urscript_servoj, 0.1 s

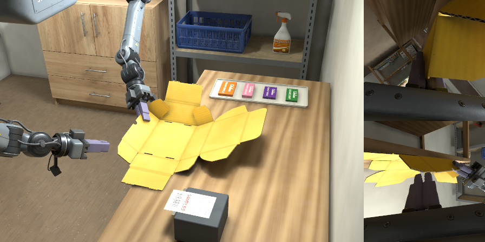R joints 3 62 -84 112 28 6 21, 255 -137 68, 57 71 -41, -81 58 -10, 4. L joints 26 53 -105 104 30 1 -20, 296 92 38, 50 -74 -44, 66 1 75, 7. Torso joints 559. Base. Camera 806 -1051 784, -26 81 -52, 95 30 -2
servoj([0.0518, 1.0819, -1.4690, 1.9497, 0.4944, 0.1113, 0.3730]) # right
rq_move(243) # right
servoj([0.4554, 0.9228, -1.8389, 1.8114, 0.5211, 0.0136, -0.3529]) # left
rq_move(236) # left
set_torso([0.559])
set_base([0.000, 0.000, 0.0000])

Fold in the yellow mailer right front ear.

servoj([0.0452, 1.1164, -1.4656, 1.9542, 0.5027, 0.1070, 0.6403]) # right
rq_move(255) # right
servoj([0.4589, 0.9250, -1.8384, 1.8153, 0.5129, 0.0088, -0.3459]) # left
rq_move(255) # left
set_base([0.000, 0.000, -0.0002])
